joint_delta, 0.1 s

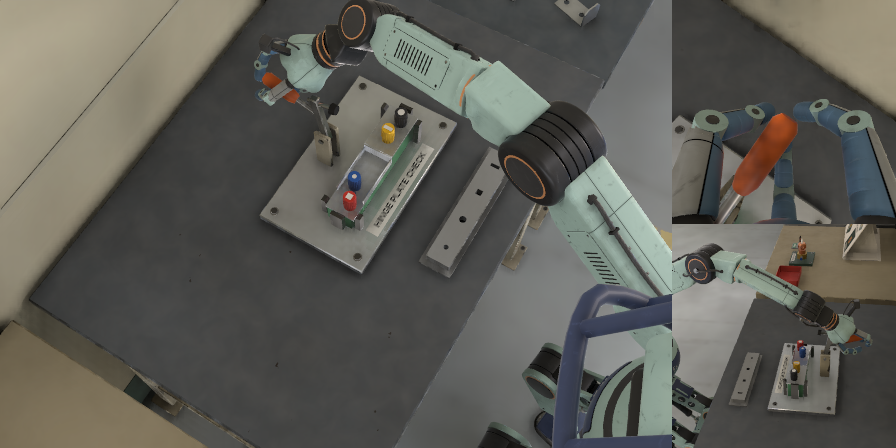R joints 13 42 55 46 45 41, 762 -49 155, 61 35 -71, 29 -93 -22, 21, tips 0 -18 145, 16 10 145, -16 9 145. Torso joints 158. Base. Camera 157 486 1314, 28 -31 -91, -80 -59 -4

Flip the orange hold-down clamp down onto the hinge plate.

R500500500500500500487t500507497i491495496m509495496 B500500500
